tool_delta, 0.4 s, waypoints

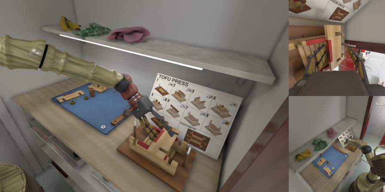R 105 437 403, 65 63 -43, 52 -78 -34, 79. Base. Camera 554, 3 52 85, 100 -6 0

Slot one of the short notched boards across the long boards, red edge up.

R500504504492500500500 B500500500
